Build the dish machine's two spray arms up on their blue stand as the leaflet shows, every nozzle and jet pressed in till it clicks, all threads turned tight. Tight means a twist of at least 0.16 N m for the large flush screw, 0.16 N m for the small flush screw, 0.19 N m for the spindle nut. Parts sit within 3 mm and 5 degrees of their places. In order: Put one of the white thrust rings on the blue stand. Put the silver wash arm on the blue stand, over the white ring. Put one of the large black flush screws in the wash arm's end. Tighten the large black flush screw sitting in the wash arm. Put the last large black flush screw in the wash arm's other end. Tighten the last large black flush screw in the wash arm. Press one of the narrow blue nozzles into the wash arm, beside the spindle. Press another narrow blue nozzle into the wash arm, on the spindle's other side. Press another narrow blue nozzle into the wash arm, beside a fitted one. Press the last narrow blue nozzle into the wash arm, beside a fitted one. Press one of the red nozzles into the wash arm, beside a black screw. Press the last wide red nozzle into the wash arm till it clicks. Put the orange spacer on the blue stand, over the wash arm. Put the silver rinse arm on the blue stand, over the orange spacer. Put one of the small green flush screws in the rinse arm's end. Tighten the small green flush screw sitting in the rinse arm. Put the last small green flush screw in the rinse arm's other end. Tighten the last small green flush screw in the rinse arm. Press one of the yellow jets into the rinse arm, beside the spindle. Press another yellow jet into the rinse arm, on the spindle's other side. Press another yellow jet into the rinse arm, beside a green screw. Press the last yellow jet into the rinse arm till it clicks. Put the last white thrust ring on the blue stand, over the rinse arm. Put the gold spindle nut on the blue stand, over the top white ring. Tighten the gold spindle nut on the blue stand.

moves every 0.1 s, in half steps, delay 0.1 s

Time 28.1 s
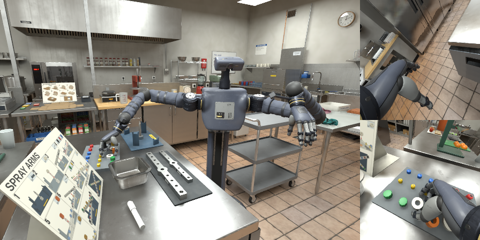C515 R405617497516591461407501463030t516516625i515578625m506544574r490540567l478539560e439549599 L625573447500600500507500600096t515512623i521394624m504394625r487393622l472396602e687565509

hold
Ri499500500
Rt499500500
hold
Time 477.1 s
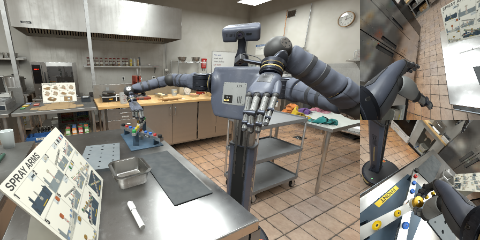C515 R433589571502600501538500407026t515526624i523567625m506567624r490540562l479539557e491523618 L552537379500600500560500580096t515512623i521394624m504394625r487393622l472396602e638528398

R500498497501598502500t502518495m500492497
R500498497501598502500t503517496i499494499m499493498r500500497l500500498
R500498497500598500500t503515496i499495499l500500498
R499498498500596500500t503514497m500494499r500501497l500500498
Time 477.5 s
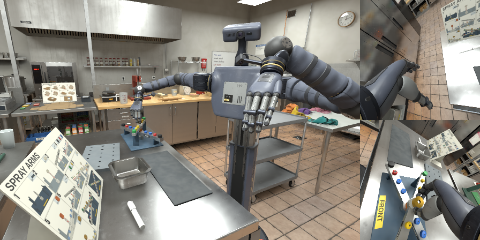C515 R433589571502600500466501406026t514526624i523567625m506566624r490540559l479540553e506518625 L552537379500600500560500580096t515512623i521394624m504394625r487393622l472396602e638528398

R499498498500580503500t503513497i499496499m500495499l500501498
R499498498500558503500t502512498
R499500498500544500500t501510497i500497499m500496498r499501499
R498500501500540500500t501510498l500501499
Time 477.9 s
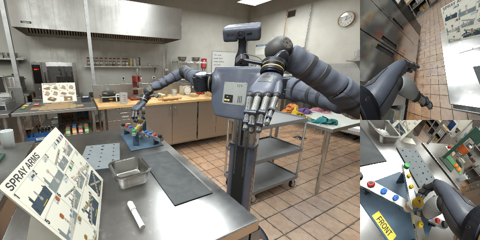C515 R433589571501600500429501430026t515525624i523567625m506566625r491541557l479541552e509504624 L552537379500600500560500580096t515512623i521394624m504394625r487393622l472396602e638528398

R498500501501538502500t501509498i500498499m500497499r499501499
R499500498500536500500t501510498m500496499r500501499e468426461
R500500497499532498500t501512497i499496499m500495498r500502499e490476485
R499500498499528498500t502513497m500494498
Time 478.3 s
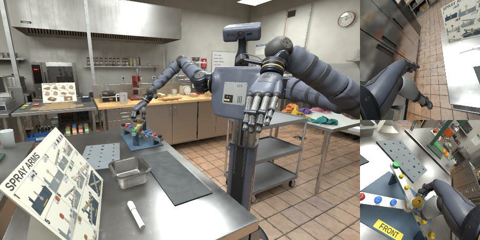C515 R433589571502600500411501454026t514525624i524566624m506567625r490542556l478542551e505491618 L552537379500600500560500580096t515512623i521394624m504394625r487393622l472396602e638528398

R498500501500528500500t503514497i499496499m500493498
R500498500500530500500
R500498500500530500500
R500500500500534500500t501512497
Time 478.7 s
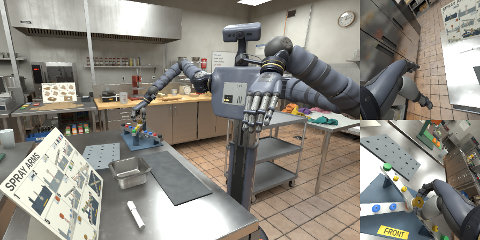C515 R433589571501600499403501474026t516526624i523567625m507567625r490543556l478542551e508499622 L552537379500600500560500580096t515512623i521394624m504394625r487393622l472396602e638528398

R500500500502558499500
R500500500502584499500t501511497m499494498
R498500501503596500500t501510498i500497500
R498500501502596499500
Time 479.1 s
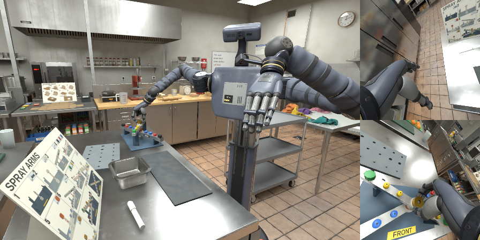C515 R433589571501600499404501529026t516526624i523567625m506567625r490543556l478542551e503509623 L552537379500600500560500580096t515512623i521394624m504394625r487393622l472396602e638528398

R498500501502596499500
R500500500503598498500m500495499
R501500502503598498500t501509498i499498500m500496499
R501500502502598499500t501508498i499499499m500497499
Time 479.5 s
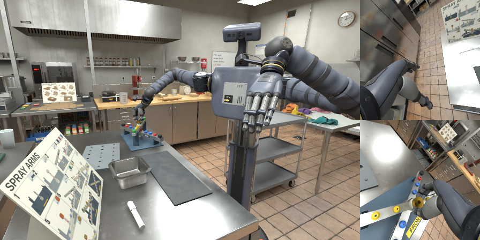C515 R433589571500600499448501585026t515525624i524566625m506567625r490543556l478542551e487515615 L552537379500600500560500580096t515512623i521394624m504394625r487393622l472396602e638528398

R501500502500598497500t501507499
R503500500502590496500t501506499i500500499m500498499r500499501l500500501
R503500500502556496500t501507499i500499500m500497499r500499502l500499502
R503500500500520497500t501509498i500498500m500496498r500500501l500500501
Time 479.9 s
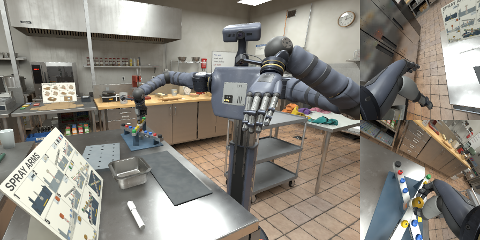C515 R433589571501600500506500600027t515525625i523567625m506567625r490542557l478541552e477519607 L552537379500600500560500580096t515512623i521394624m504394625r487393622l472396602e638528398

Rt501510498i500497500m500494498
Rr500501499l500501499
Rt500507499i500498500m500496499
Rt500502500i499500500m500499500
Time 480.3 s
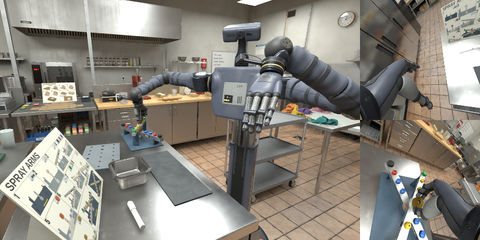C515 R433589571501600500507500600027t516525625i524567625m506567625r490543557l478542551e477519607 L552537379500600500560500580096t515512623i521394624m504394625r487393622l472396602e638528398

R500500500500498500500t500499500i500501500m500501500r500499501l500499501
R500500500500494500500t500498500i500503500m500503500
R503500500500486500500t500497500i500504500m500504500
R500500500498454501500t500496500i500505500m500505500
R498500501498420501500t499495499i500504500m500504500r500499503l501499502e544488535
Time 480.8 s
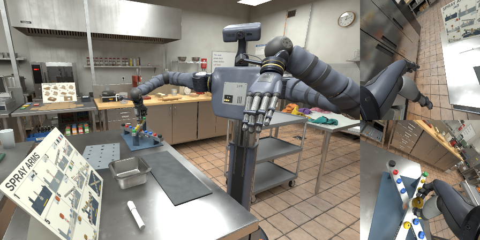C515 R433589571501600500497500600033t516522625i524570625m506570625r490542558l478541552e479518608 L552537379500600500560500580096t515512623i521394624m504394625r487393622l472396602e638528398

R500500500498406501500t500497499i500503500m500503500r500497503l501499504
R502498499498402501500t500499500r500499506l500500503
R502498499498402501500i500501500l500500503
R502500499498402501500e580468537
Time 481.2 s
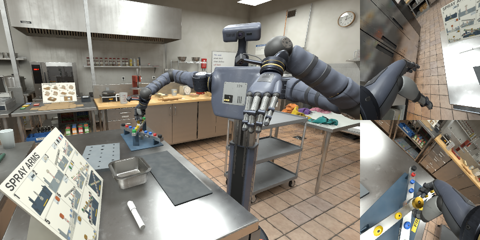C515 R433589571501600500433501574040t515519624i524574625m506574625r490540562l478540556e492512618 L552537379500600500560500580096t515512623i521394624m504394625r487393622l472396602e638528398

R500500500498402501500r500500502
R500500500498402501500r500500502l500500502
R503500500497402500500e558458510
R502500499497408500500r500500501l501500501
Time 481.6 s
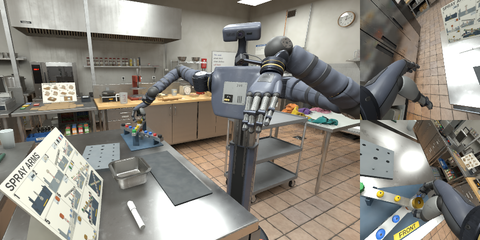C515 R433590571503600501400503500040t515519625i524574625m506574625r490541566l478540558e507504623 L552537379500600500560500580096t515512623i521394624m504394625r487393622l472396602e638528398

R497496500497434502500
R496496501497462502500l501499501
R498500501498474501500
R500500500498476501500
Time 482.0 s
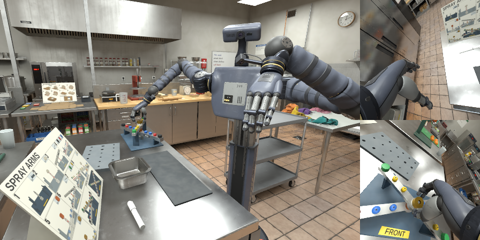C515 R433589571501600500406501466040t515519625i524574625m506574625r490540566l479540559e506494620 L552537379500600500560500580096t515512623i521394624m504394625r487393622l472396602e638528398

R500500500497476500500e476456473
R498500501500476500500e484476484
R498500501501478502500e506514508
R500500500500476500500
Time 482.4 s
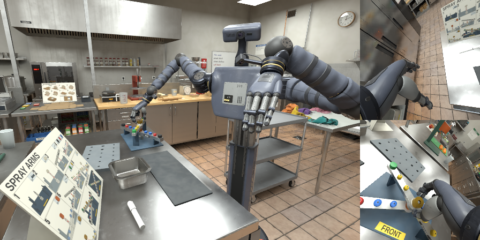C515 R433589571501600500414501449040t515519625i524574625m506574625r490540566l479539559e504490617 L552537379500600500560500580096t515512623i521394624m504394625r487393622l472396602e638528398

R502500503500464500500
R501500502498454501500
R502500499497450500500
R500500497499444498500
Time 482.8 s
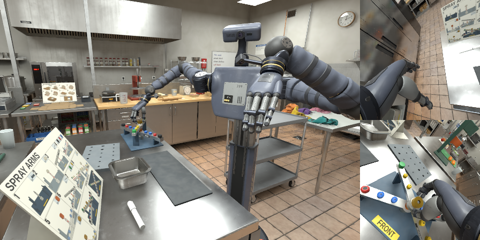C515 R433589571501600499431500427040t515519625i524574625m506574625r490540566l479539559e510508625 L552537379500600500560500580096t515512623i521394624m504394625r487393622l472396602e638528398

R499500498500426500500
R499500498500410500500
R500500500500404500500
R501500502500402500500
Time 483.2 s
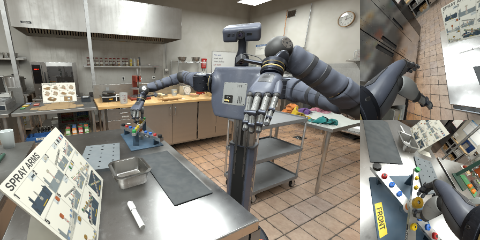C515 R433589571501600499483500401040t515519625i524574625m506574625r490540566l479539559e502522623 L552537379500600500560500580096t515512623i521394624m504394625r487393622l472396602e638528398

R500500500500402500500
R500500500500402500500
R500502500500402500500
R501502502500412500500
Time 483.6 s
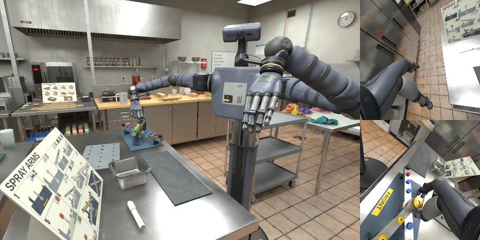C515 R433589571501600499554498416040t515519625i524574625m506574625r490540566l479539559e486523614 L552537379500600500560500580096t515512623i521394624m504394625r487393622l472396602e638528398

R501502502502448499500
hold
R502500503503498500500
hold
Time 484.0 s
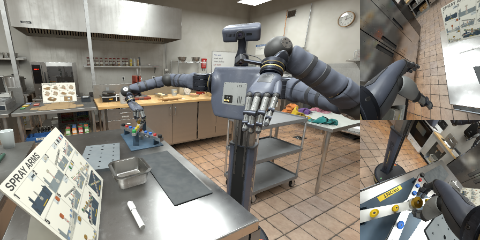C515 R433589571502600499578498437040t515519625i524574625m506574625r490540566l479539559e481523611 L552537379500600500560500580096t515512623i521394624m504394625r487393622l472396602e638528398

hold
R500502497t500506500i500495500m500495500
R500502497500502500500
R502500499500504500500
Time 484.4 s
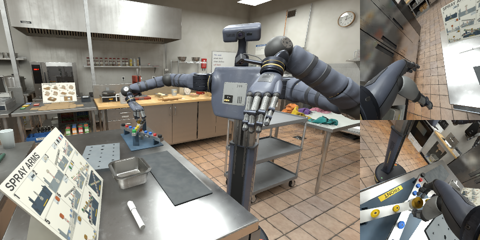C515 R433589571501600500578499437035t515521625i524572625m506572625r490540566l479539559e481523611 L552537379500600500560500580096t515512623i521394624m504394625r487393622l472396602e638528398

R503500500500506500500t500502499i500501500m501500500
R502500499500508500500t500509498i500498499m500498499r500500499l500500499
R500500500500516500500t501518496i499494499m500494498r500500497l500500497
R500500500500546500500t502527492i499488497m499489496
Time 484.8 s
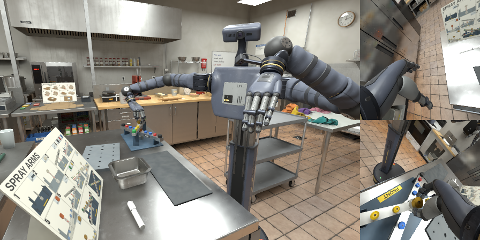C515 R433589571501600500574499433031t515523624i524569625m506569625r490540566l479539559e482523612 L552537379500600500560500580096t515512623i521394624m504394625r487393622l472396602e638528398

R503500498502578499500t503529490i499489497m499489496r500500497l501500497
R503498498502594499500t503523493i499491498m500491497r500500497l501501498
R502498496500598500500t503521494m500492498l501501498e579496543
R502498496501598502500t503519495i499493499r500500497l500500498
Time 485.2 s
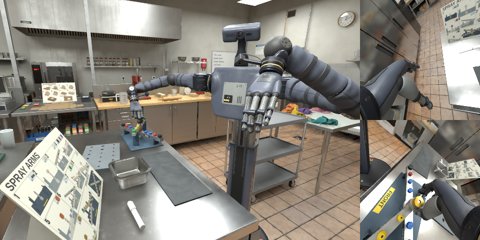C515 R433590571502600500516500401025t514526624i524566625m506567624r490540561l479540555e496522620 L552537379500600500560500580096t515512623i521394624m504394625r487393622l472396602e638528398

R502498496501598502500t503517495i499494498m500494498r500500497l500500498
R500498497500598500500t504514497i499496499m500495499l500500498
R500498497498594501500t504511497i499497499m500497499r500501497l500501498
R500498497500574503500t503510498i499498500l500501498
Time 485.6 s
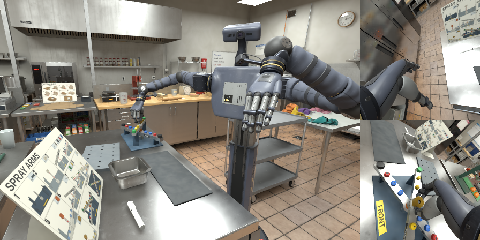C515 R433590571502600500454501411026t514526624i524566625m506567625r490540559l479540553e509513625 L552537379500600500560500580096t515512623i521394624m504394625r487393622l472396602e638528398

R500498497501550502500t502509498
R499500498500540500500t502509498i499497499r499501499l500501499
R497500500500538500500t502510498
R499500498501536502500m500496499r499501499e470422465
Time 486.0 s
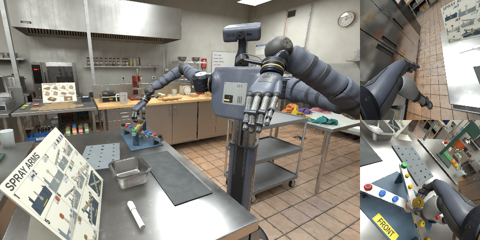C515 R433589571502600500421501438026t516526624i523567625m506567625r490542557l478542551e507498621 L552537379500600500560500580096t515512623i521394624m504394625r487393622l472396602e638528398

R499500498500532500500t501511497i500496499r500502499e472436466
R500500497499528498500t501512497i500495499m500495498e487466482
R499500498500528500500e504504502
R500500500498528501500t502513497i499495499m500494498
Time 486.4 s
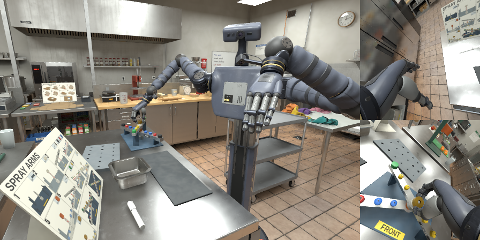C515 R433590571502600500411502454026t515526624i524566625m506567624r490543556l478542551e504490617 L552537379500600500560500580096t515512623i521394624m504394625r487393622l472396602e638528398

R500498500498528501500
R500500500500526500500
R499500498502526499500
R499500498502538499500
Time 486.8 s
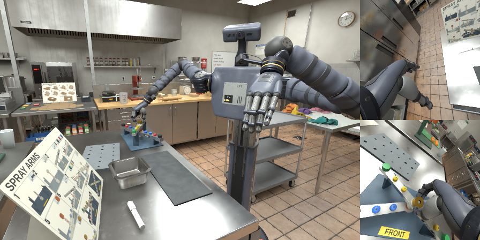C515 R433589571501600500403501476026t515526624i524566625m506567624r490543556l478542551e508499622 L552537379500600500560500580096t515512623i521394624m504394625r487393622l472396602e638528398

R500500500502566499500
R500500500502588499500t502511497i499496499
R498500501502596499500
R500500500502598499500
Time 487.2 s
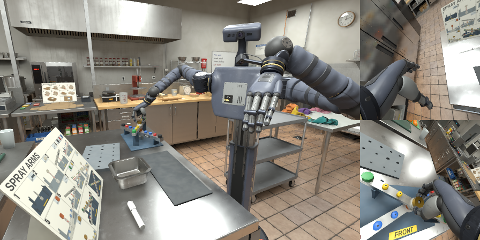C515 R433589571501600499406502534026t515526624i523567625m506567625r490543556l478542551e502509622 L552537379500600500560500580096t515512623i521394624m504394625r487393622l472396602e638528398

R500500500503598500500
R500500500502598499500
R501500502503598498500t502513497
R503500500502598496500
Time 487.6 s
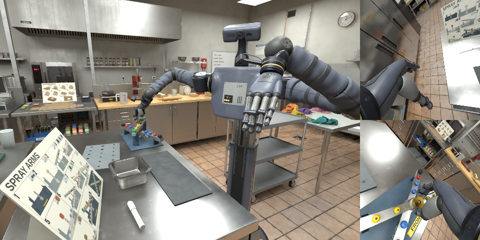C515 R433589571500600499453501588026t515526624i523566625m506567624r490543556l478542551e485515614 L552537379500600500560500580096t515512623i521394624m504394625r487393622l472396602e638528398

R503500500500598497500
R503500500500582497500
R503498500502544499500
R503498500502512499500
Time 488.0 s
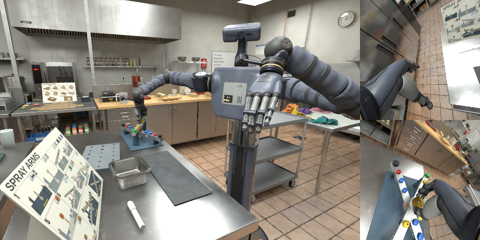C515 R433590571500600499507501600026t516526624i523567625m506567625r490543556l478542551e477519607 L552537379500600500560500580096t515512623i521394624m504394625r487393622l472396602e638528398

hold
Rt500512497i499495499
Rt500507498i500497499m500496499
Rt500501500i500499500m500499500
R503500500500496500500t500499500i500501500m500501500e503506505
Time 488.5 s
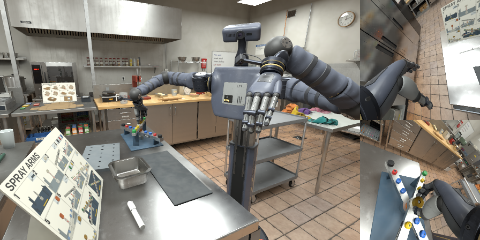C515 R433590571501600500507500600027t516526624i524567625m506567625r490543556l478542551e477519606 L552537379500600500560500580096t515512623i521394624m504394625r487393622l472396602e638528398

R503500500500492500500t500498500i500503500m500503500
R502498499500478500500t499497500i500504500m500504500
R500500500500444500500t499496500i500504500m500504500
R498500501498414501500m500503500
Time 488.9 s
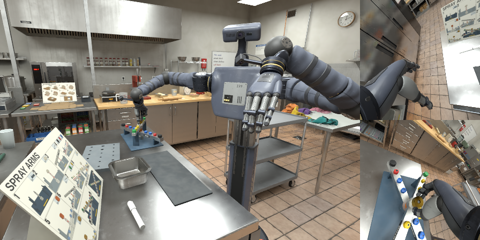C515 R433590571501600500493500600032t516523624i524570625m506571625r490543556l478542551e479518609 L552537379500600500560500580096t515512623i521394624m504394625r487393622l472396602e638528398

R500498500498402501500i500502500m500502500r500498504l500499503e563478544
R502498499498402501500t500498500i500502500m500502500r500499503
R500498500498402501500r500498507l501498506
R500500500498402501500t499499500r500500504
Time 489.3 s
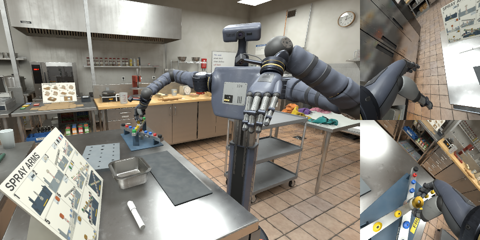C515 R433590571501600500423501563039t516520624i524574625m506574625r490542560l478540554e494512618 L552537379500600500560500580096t515512623i521394624m504394625r487393622l472396602e638528398

R499500498497402500500r500500504l500500503e579468530
R500498497497402500500r500500502l500500502
R503498500496402501500r500500502l500500502
R501498502497414502500l501499502
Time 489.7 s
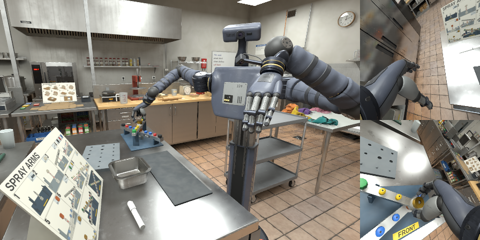C515 R433590570503600500400502504040t515519624i524574625m506574625r490541564l478540558e507503623 L552537379500600500560500580096t515512623i521394624m504394625r487393622l472396602e638528398

R497498502498442504500r500499501
R497498500498466501500r500499501
R497498500497474500500r500499501
R500500500497476500500e477458474
